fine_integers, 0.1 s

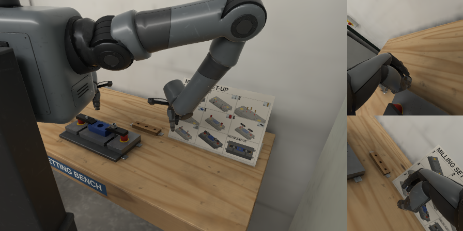R 361 -341 139, 0 0 -100, 100 0 0, 35, tips 17 21 123, 26 72 124, 6 72 124, -13 40 66. L 553 79 101, 1 -1 -100, -89 -46 -1, 11, tips 17 -32 123, 25 -60 124, 6 -60 125, -13 -41 58. Base. Camera -446 -421 637, 87 9 -49, 11 -99 2
36090,-34057,13929,22208,22185,-35,3480,1662,2080,12330,2583,7209,12415,560,7210,12429,-1308,3988,6627,55312,7878,10084,-26799,16370,-231,1074,1682,-3247,12321,2465,-5965,12434,560,-5976,12472,-1333,-4071,5836,0,0,0

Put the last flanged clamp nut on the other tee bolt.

36131,-34086,13924,22207,22182,-37,3495,1669,2071,12331,2588,7158,12412,560,7278,12425,-1323,3995,6598,50944,8359,12727,-27545,15074,-59,0,1924,-5692,11374,2370,-4729,12004,560,-4681,11873,-1323,-4109,5737,7,-1,1
